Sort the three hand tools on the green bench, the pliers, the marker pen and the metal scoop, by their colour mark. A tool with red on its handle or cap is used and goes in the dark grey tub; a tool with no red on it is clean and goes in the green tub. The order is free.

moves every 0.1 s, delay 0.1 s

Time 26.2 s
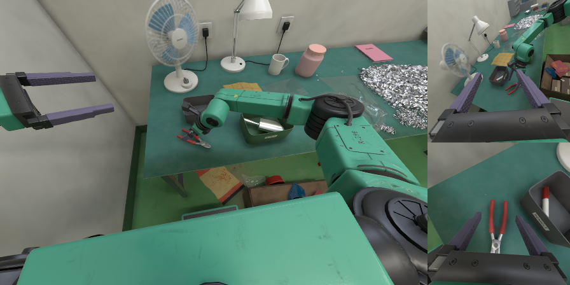C560 R473633341450582528550500587080e569565303 L440554314568537563558525423080e397577221

R494518503
R495515502
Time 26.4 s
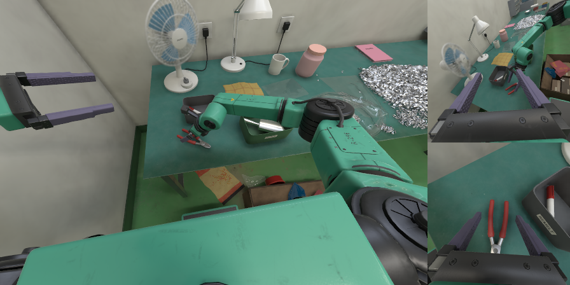C560 R471638342450582528550500587080e567567303 L440554314568537563558525423080e397577221

R497512501
R497508501
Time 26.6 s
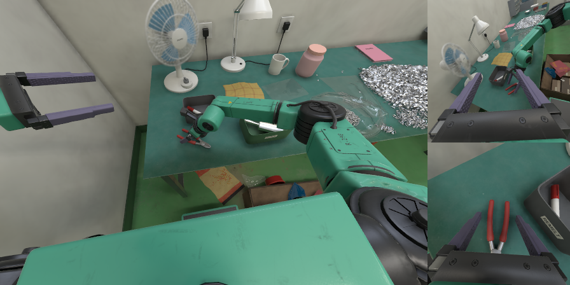C560 R470642342450582528550500587080e564569303 L440554314568537563558525423080e397577221

R499504500
hold
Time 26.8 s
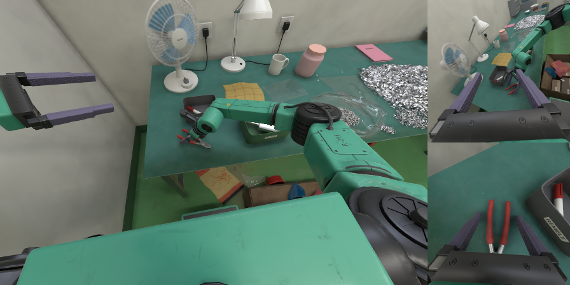C560 R469644343450582528550500587080e563570303 L440554314568537563558525423080e397577221

hold
R501499500500500500460
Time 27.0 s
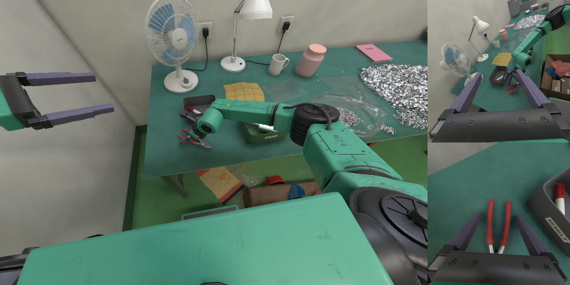C560 R469644343450582528550500587080e563570303 L440554314568537563558525423080e397577221

R501499500500500500460
R501499499500500500460
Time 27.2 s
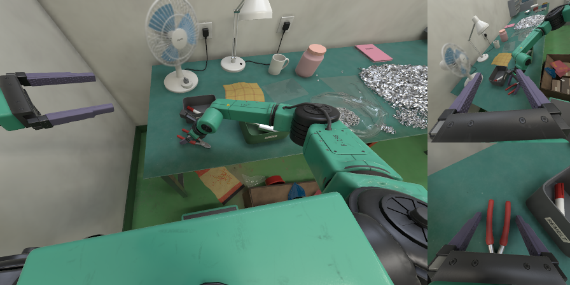C560 R469644343450582528550500587080e563570303 L440554314568537563558525423080e397577221

R501499499500500500460
R501499499500500500490
R501499499500500500490
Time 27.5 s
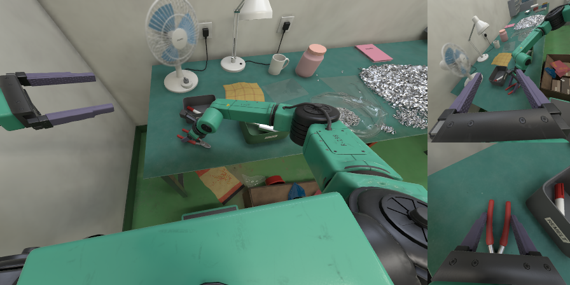C560 R469644343450582528550500587054e563570303 L440554314568537563558525423080e397577221

R501499499500500500490
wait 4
R501489499
R501477500
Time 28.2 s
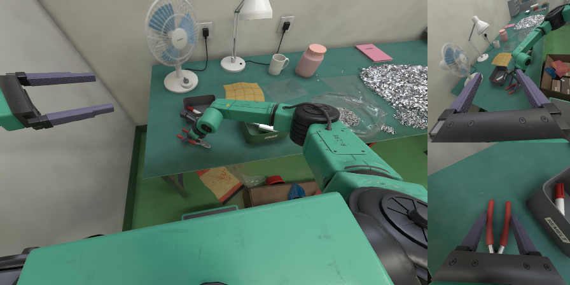C560 R469644343450582528550500587054e563570303 L440554314568537563558525423080e397577221

R502464505502499503500
R503457511503497506500
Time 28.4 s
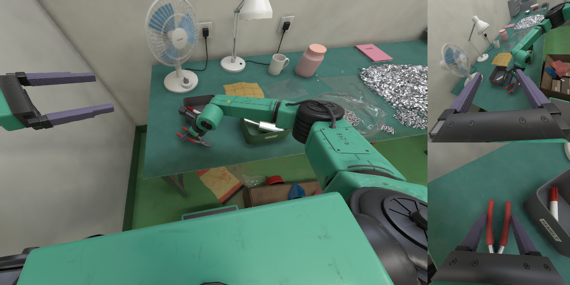C560 R469640343450582528550500587054e564568303 L440554314568537563558525423080e397577220

R504456520505496509500
R505459528506495511500
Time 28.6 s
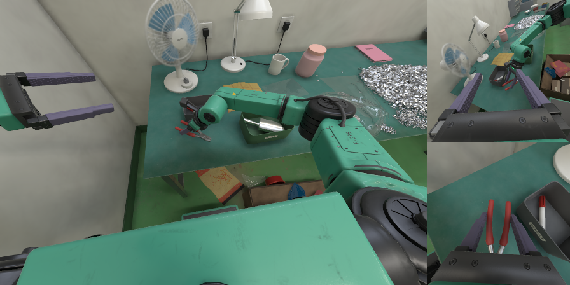C560 R470631345447579529548500588054e567566303 L440554314568536563558525423080e397577221

R507464534506495513500
R508467537506495514500
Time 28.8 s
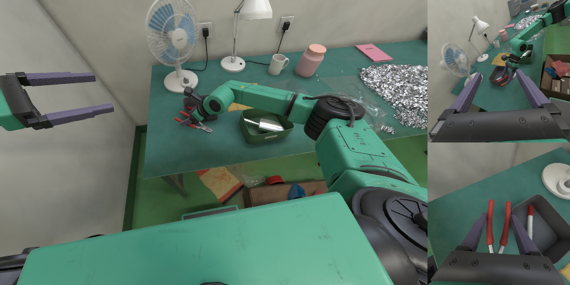C560 R470622351440574530545500589054e571565302 L440554314568537563558525423080e397578221

R509470540506495514500
R510473541507495514500
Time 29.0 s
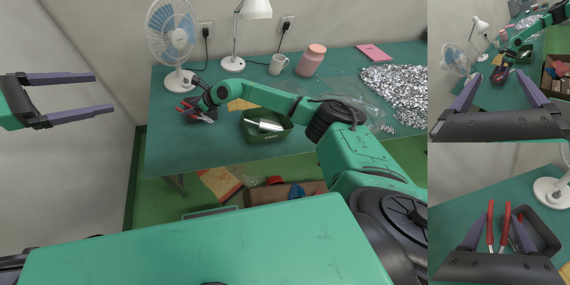C560 R472614361430564530540501591054e572567300 L440554314568537563558525423080e397577221

R509477539506496512500
R509483535505497510500
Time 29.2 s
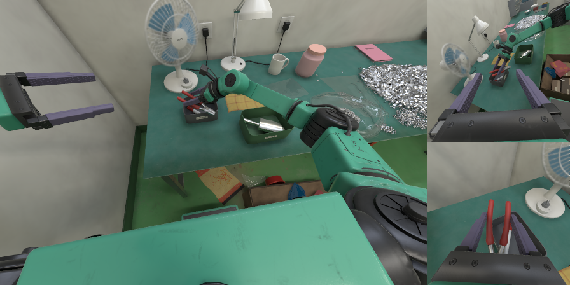C560 R474609370422556530537501593054e571571299 L440554314568537563558525423080e397577220

R506493525504497508500
R504501515503498506500
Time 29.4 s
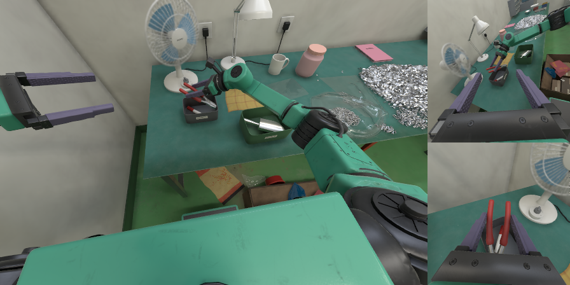C560 R476606378418549530534501594054e567574300 L440554314568537563558525423080e397577220

R502503506
hold
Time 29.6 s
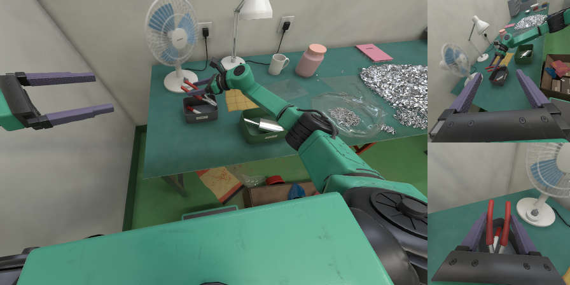C560 R477607380416545529533500594054e564576299 L440554314568537563558525423080e397577220

hold
hold
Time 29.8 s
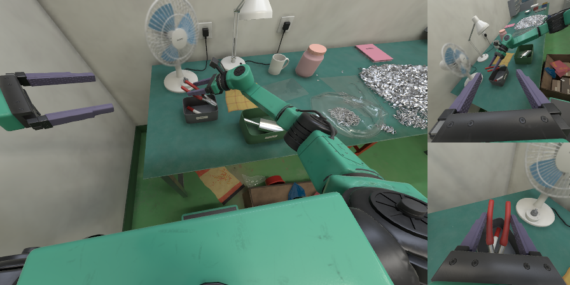C560 R477607380416545530533500594054e563576299 L440554314568537563558525423080e397577220

hold
hold
R500512499499500498500
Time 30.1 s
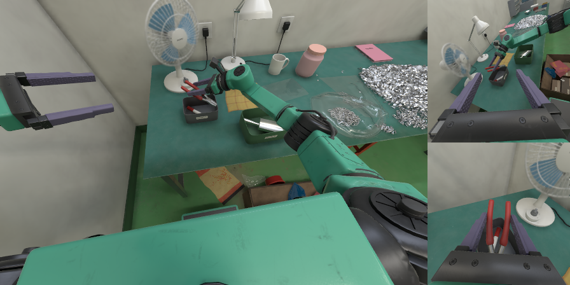C560 R477607380416546530533500594054e563576300 L440554314568537563558525423080e397578220

R499526499499500496500
R499534499499500496500
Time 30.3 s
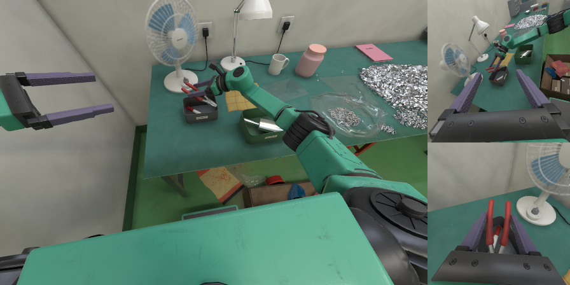C560 R477611381417547529533500594054e562576300 L440554314568537563558525423080e397577220

R501535499
R501530499
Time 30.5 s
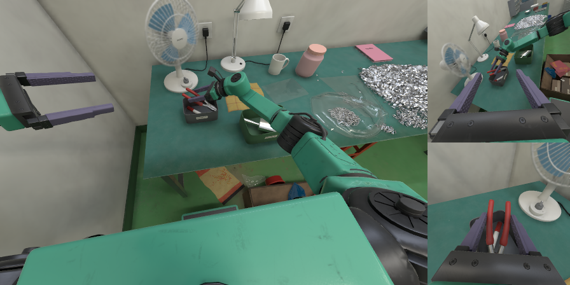C560 R476617381418549529533500594054e559578299 L440554314568537563558525423080e397577220

R501525498
R501518499
